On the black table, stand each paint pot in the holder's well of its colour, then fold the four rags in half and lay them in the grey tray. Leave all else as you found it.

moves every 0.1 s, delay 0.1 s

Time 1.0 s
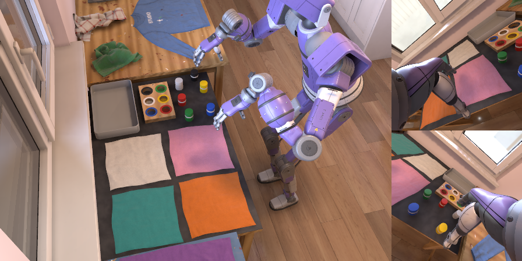C551 R516802593500600500404500473096t515488623i521606624m504606625r487607622e571805643 L535803506500600500596500528096t515512623i521394624m504394625r488393622e600787458

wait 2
Ri501500500r500489501
Ri502500500m501500500r500458494
Ri502500500m502500500r502437467
Rm502500500r503451448
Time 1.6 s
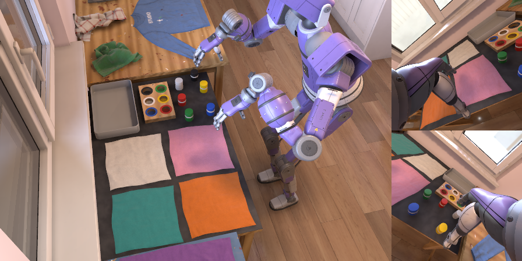C551 R516802593500600500404500473096t515488623i523605624m505606625r488561613e571805643 L535803506500600500596500527096t515512623i521394624m504394625r488393622e600787458

Rr502479458
Rr501497480
Rr500499493
Ri500498501r500500495
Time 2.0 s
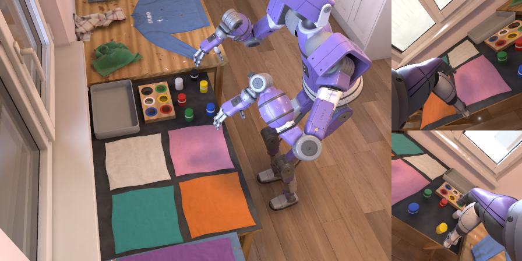C551 R516802593500600500404500473096t515488623i523606624m506606625r490540570e571805643 L535803506500600500596500527096t515512623i521394624m504394625r488393622e600787458

R500501498t500506501i500491501m500494500
R500502494t500511501i500486501m500488500e498498502
R501505487t500512501i501488500m500488500e495496504
R501509480t500513500i501491500m500488500e494498499
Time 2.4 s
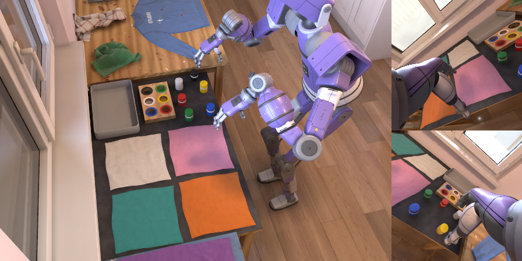C551 R516802591500600500404500473084t515496624i523593626m506597625r490540566e570805643 L535803506500600500596500527096t515512623i521394624m504394625r488393622e600787458

R501513472t500505500i500496500m500495500
R502516464t500505500i500497500m500495500
R503518460t500505500m500498500
R503520458t500515500i500494500m500494500r500500498
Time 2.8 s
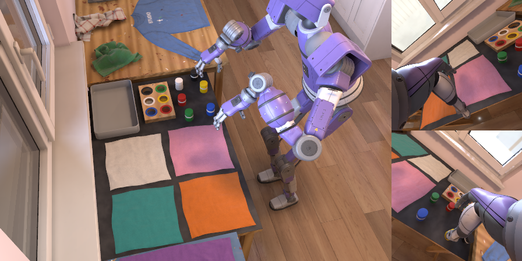C551 R517809577500600500404500473067t515506624i524587626m506588625r490540566e567807636 L535803506500600500596500528096t515512623i521394624m504394625r488393622e600787458

R503522458t500504500i500498500m500498500r500500499
R502524462t500497500i500501500r500500501
R502527469r500500501
R501526478
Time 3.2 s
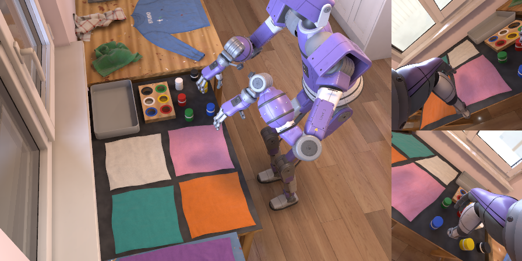C551 R518819561500600500404500473062t515509624i524586626m506586625r490540566e568811625 L535803506500600500596500527096t515512623i521394624m504394625r488393622e600787458

R501521487
R501514492
R500508496
hold
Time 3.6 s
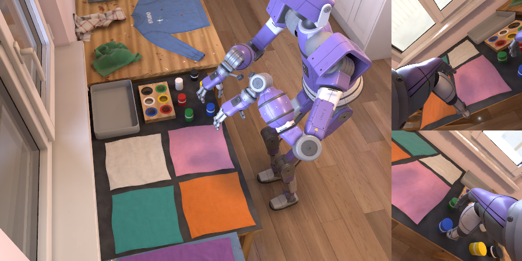C551 R518825557500600500404500473064t515508624i524586626m506586625r490540566e571812624 L535803506500600500596500527096t515512623i521394624m504394625r488393622e600787458

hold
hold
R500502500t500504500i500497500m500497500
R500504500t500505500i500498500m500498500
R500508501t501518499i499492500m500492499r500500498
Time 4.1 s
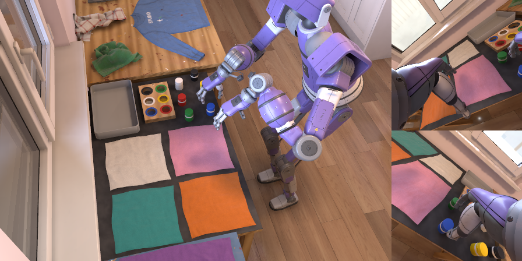C551 R518826557500600500404500473063t515508624i524586626m506586625r490540566e571813624 L535803506500600500596500527096t515512623i521394624m504394625r488393622e600787458

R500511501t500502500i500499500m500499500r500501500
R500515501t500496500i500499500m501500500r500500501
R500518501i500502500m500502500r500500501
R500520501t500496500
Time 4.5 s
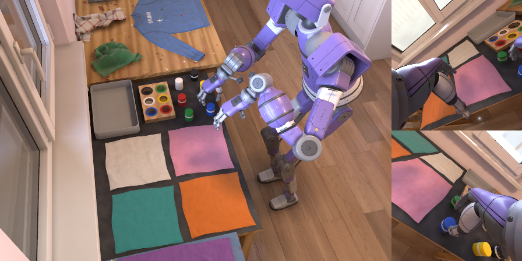C551 R518830557500600500404500473052t515515624i524582626m506582625r490541566e573813625 L535803506500600500596500527096t515512623i521394624m504394625r488393622e600787458

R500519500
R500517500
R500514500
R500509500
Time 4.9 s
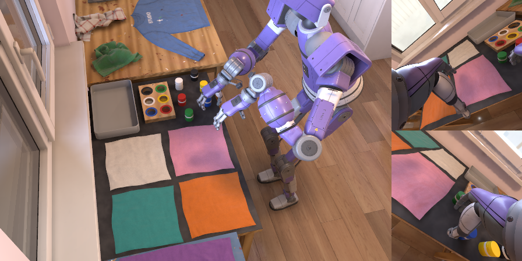C551 R518838558500600500404500473056t515511624i523582626m506583625r490540566e577814627 L535803506500600500596500527096t515512623i521394624m504394625r488393622e600787458

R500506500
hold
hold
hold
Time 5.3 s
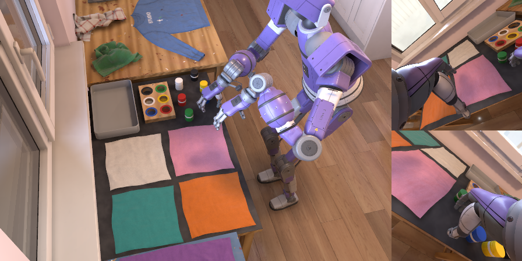C551 R518840558500600500404500473056t515511624i523582626m506583625r490540566e578814627 L535803506500600500596500527096t515512623i521394624m504394625r488393622e600787458

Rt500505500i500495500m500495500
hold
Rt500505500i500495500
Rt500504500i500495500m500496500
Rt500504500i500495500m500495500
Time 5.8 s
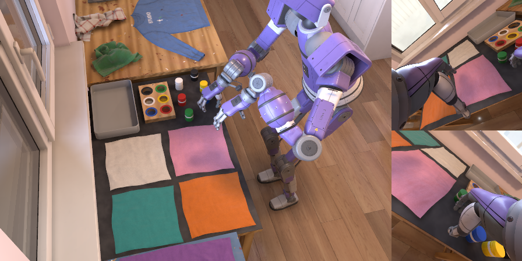C551 R518840558500600500404500473046t515516624i523577626m506578625r490540566e578814627 L535803506500600500596500527096t515512623i521394624m504394625r488393622e600787458

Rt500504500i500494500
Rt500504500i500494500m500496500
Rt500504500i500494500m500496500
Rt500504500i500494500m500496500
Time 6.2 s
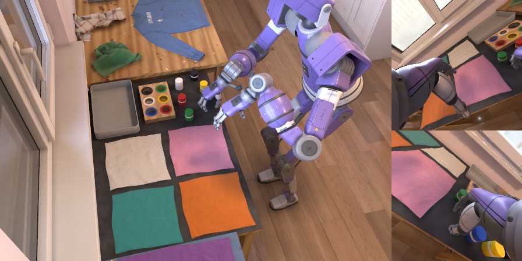C551 R518840558500600500404500473036t515520625i523571626m506573625r490540566e578814627 L535803506500600500596500527096t515512623i521394624m504394625r488393622e600787458

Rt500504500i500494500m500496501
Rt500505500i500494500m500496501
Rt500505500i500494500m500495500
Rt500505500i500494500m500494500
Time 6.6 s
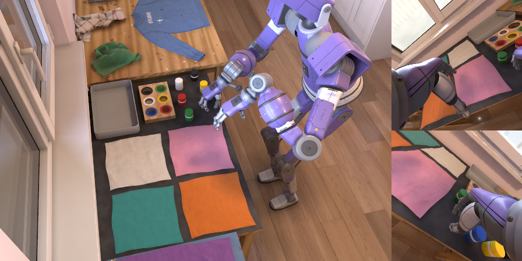C551 R518840558500600500404500473023t516526625i523562626m506567626r490540566e578814627 L535803506500600500596500527096t515512623i521394624m504394625r488393622e600787458

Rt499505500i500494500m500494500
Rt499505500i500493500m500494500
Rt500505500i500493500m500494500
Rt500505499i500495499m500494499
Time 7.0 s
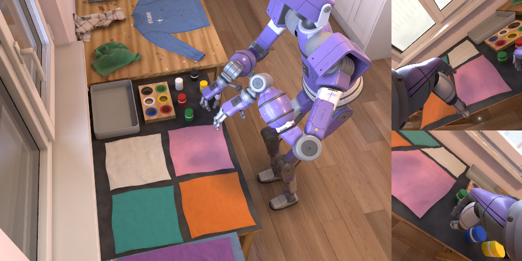C551 R518840558500600500404500473012t515531625i524556626m506560626r490540566e578814627 L535803506500600500596500527096t515512623i521394624m504394625r488393622e600787458

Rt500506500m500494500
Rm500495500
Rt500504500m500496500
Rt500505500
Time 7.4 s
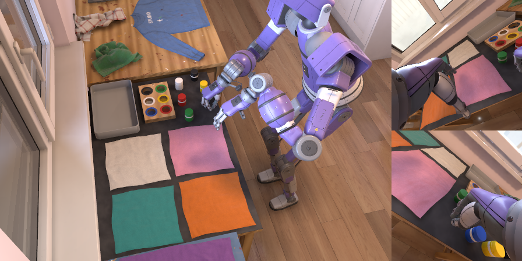C551 R518840558500600500404500473000t515538625i523550625m506553626r490540566e578814627 L535803506500600500596500527096t515512623i521394624m504394625r488393622e600787458

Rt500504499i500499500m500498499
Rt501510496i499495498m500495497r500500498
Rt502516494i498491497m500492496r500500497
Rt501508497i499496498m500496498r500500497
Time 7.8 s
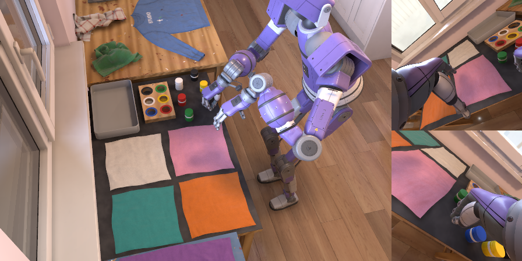C551 R518840558500600500404500473000t515542624i524550625m506550625r490540565e578814627 L535803506500600500596500527096t515512623i521394624m504394625r488393622e600787458

Rt500504498i499499499m500500499e497498502
R500498500t500491501i501511502m500512502r500500501
R500495500t500476501i500525501m501523501r500500503
R500493500t500472501i501524501m500524501
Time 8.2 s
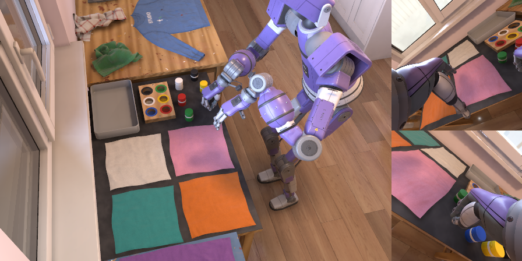C551 R518840558500600500404500473003t515538624i524556626m507556626r490540564e577814628 L535803506500600500596500527096t515512623i521394624m504394625r488393622e600787458

R500489500i499519499m499519499
R500486500
R500485501
R499485503
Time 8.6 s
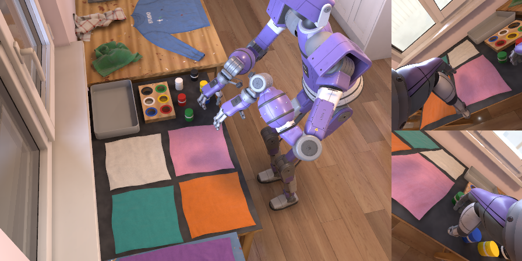C551 R518835558500600500404500473050t515514624i524579626m506579625r490540566e575813627 L535803506500600500596500527096t515512623i521394624m504394625r488393622e600787458

R498486506i500501500
R497489510
R497492513
R496496515
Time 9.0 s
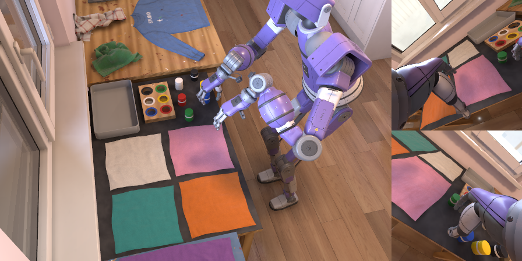C551 R517830561500600500404500473052t515513624i524580626m506580625r490540566e574812629 L535803506500600500596500527096t515512623i521394624m504394625r488393622e600787458

R496498516
R496500516
R496501515
R496501515
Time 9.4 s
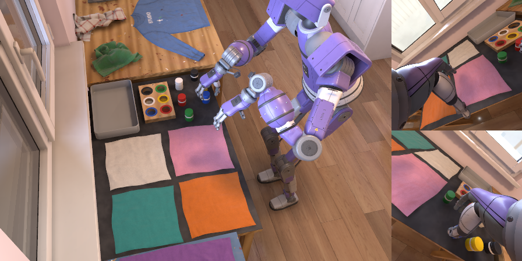C551 R516829567500600500404500473052t515513624i524580626m506580625r490540566e574811633 L535803506500600500596500527096t515512623i521394624m504394625r488393622e600787458

R496500516
R496501516
R496502515
R496503515
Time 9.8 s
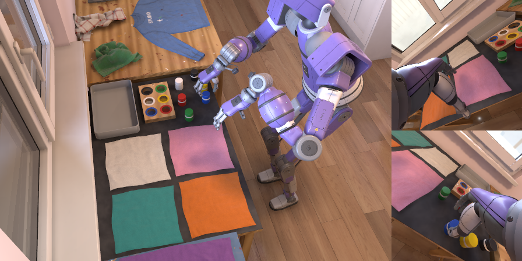C551 R514830574500600500404500473052t515513624i524580626m506580625r490540566e576809640 L535803506500600500596500527096t515512623i521394624m504394625r488393622e600787458

R497504512
R498506508
R499507504
R500506501
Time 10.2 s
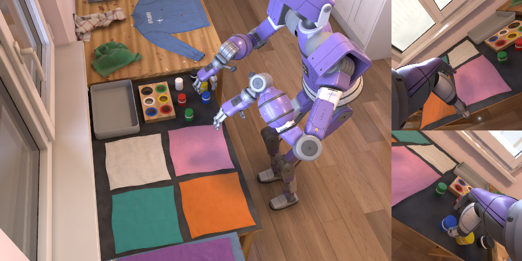C551 R513832578500600500404500473052t515513624i524580626m506580625r490540566e578808643 L535803506500600500596500527096t515512623i521394624m504394625r488393622e600787458

hold
hold
R500501500
hold
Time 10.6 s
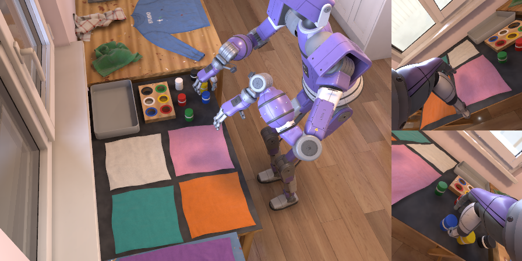C551 R513833578500600500404500473052t515513624i524580626m506580625r490540566e578808643 L535803506500600500596500527096t515512623i521394624m504394625r488393622e600787458

hold
R500501500
R500503500
R500506500
R500508500
